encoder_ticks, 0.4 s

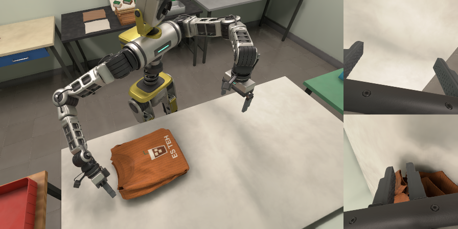R joints 123 131 -142 94 -78 24 -134, 289 -579 61, 75 -4 -66, -66 10 -75, 19. L joints 105 2 -91 59 101 -97 -50, 513 -14 351, 3 1 -100, -95 30 -3, 110. Torso joints 483. Base. Camera 675 -566 912, -43 46 -78, 76 65 -4
3443,3544,427,3115,1166,2326,518,19,3248,2071,1015,2715,3202,939,1477,110,483,0,0,2048

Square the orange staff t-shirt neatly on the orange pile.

3390,3484,441,3120,1129,2328,641,19,3246,2072,1014,2718,3201,941,1478,110,485,0,0,2048
